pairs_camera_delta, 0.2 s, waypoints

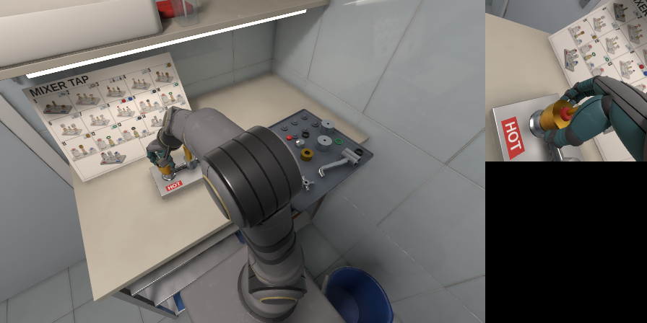R -237 8 660, 2 65 76, -89 -34 31, 48, tips 13 9 105, 20 69 106, 5 70 106. Base. Head -34 50. Camera 591, 0 -64 -76

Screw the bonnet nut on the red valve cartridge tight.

position x=-2 y=-1 z=-1 rotation rx=+0.0 ry=-21.5 rz=-24.4 grip=+1 thumb thumb_x=+0 thumb_y=+0 thumb_z=+0 index index_x=+0 index_y=+0 index_z=+0 | base forward=+0 left=+0 turn_left=+0.0 | head pan=-0.1 tilt=+0.0
